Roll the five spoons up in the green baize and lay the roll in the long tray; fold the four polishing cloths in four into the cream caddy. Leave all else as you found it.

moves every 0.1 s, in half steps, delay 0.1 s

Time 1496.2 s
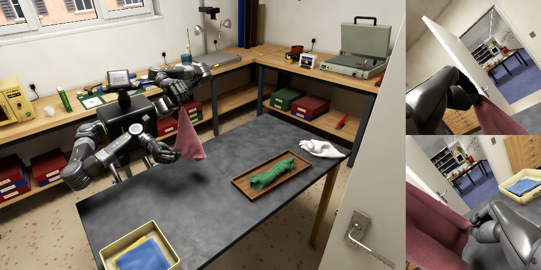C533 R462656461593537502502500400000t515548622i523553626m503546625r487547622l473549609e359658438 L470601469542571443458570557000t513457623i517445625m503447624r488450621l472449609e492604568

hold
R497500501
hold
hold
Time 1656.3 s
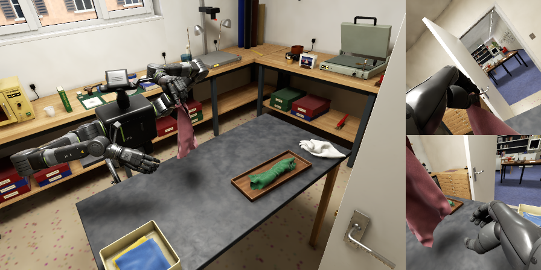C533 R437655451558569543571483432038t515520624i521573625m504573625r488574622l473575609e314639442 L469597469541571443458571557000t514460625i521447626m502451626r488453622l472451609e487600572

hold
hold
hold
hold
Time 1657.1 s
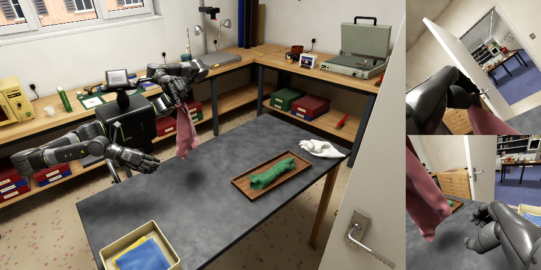C533 R437655451558569543571483432038t515520624i521573625m504573625r488574622l473575609e314639442 L469597469542571443458571557000t514460625i521447626m502451626r488453622l472451609e487600572

hold
hold
hold
hold
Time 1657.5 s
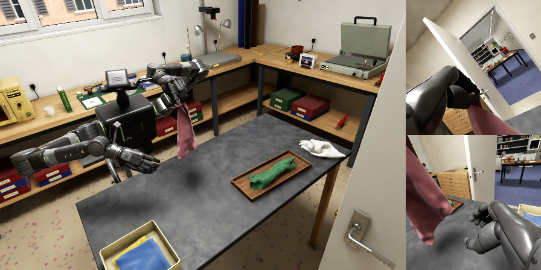C533 R437655451558569543571483432038t515520624i521573625m504573625r488574622l473575609e314639442 L469597469541571443458571557000t514460625i521447626m502451626r488453622l472451609e487600572

hold
hold
hold
hold
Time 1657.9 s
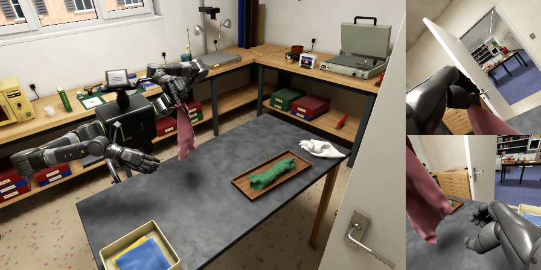C533 R437655451558569543571483432038t515520624i521573625m504573625r488574622l473575609e314639442 L469597469541571443458571557000t514460625i521447626m502451626r488453622l472451609e487600572

hold
hold
hold
hold
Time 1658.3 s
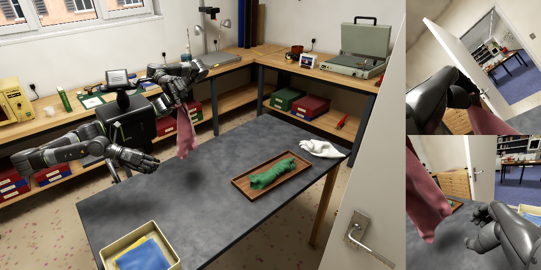C533 R437655451558569543571483432038t515520624i521573625m504573625r488574622l473575609e314639442 L469597469541571443458571557000t514460625i521447626m502451626r488453622l472451609e487600572

hold
hold
hold
hold
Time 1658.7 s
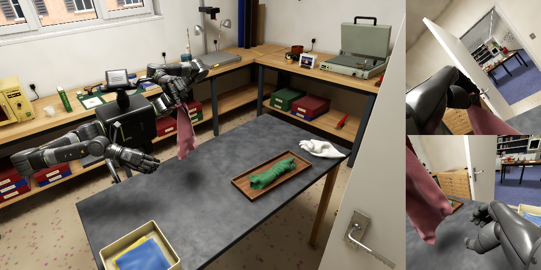C533 R437655451558569543571483432038t515520624i521573625m504573625r488574622l473575609e314639442 L469597469541571443458571557000t514460625i521447626m502451626r488453622l472451609e487600572

hold
hold
hold
hold
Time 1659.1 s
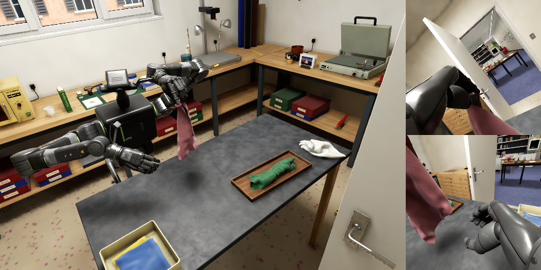C533 R437655451558569543571483432038t515520624i521573625m504573625r488574622l473575609e314639442 L469597469541571443458571557000t514460625i521447626m502451626r488453622l472451609e487600572

hold
hold
hold
hold
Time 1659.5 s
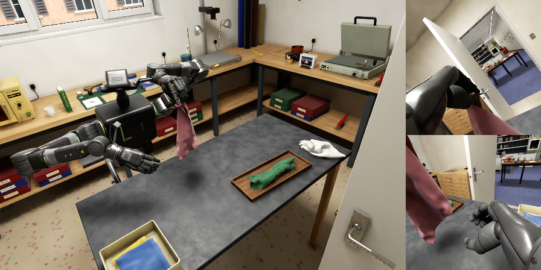C533 R437655451558569543571483432038t515520624i521573625m504573625r488574622l473575609e314639442 L469597469541571443458571557000t514460625i521447626m502451626r488453622l472451609e487600572

hold
hold
hold
hold
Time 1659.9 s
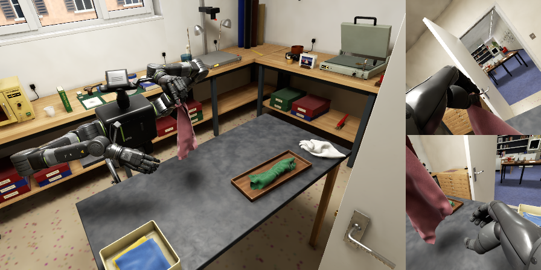C533 R437655451558569543571483432038t515520624i521573625m504573625r488574622l473575609e314639442 L469597469541571443458571557000t514460625i521447626m502451626r488453622l472451609e487600572

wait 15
L501496503500502500500
L501496503500506500500
L502498505500512500500
L502498505500520500500
L504498506502524501500e524522526
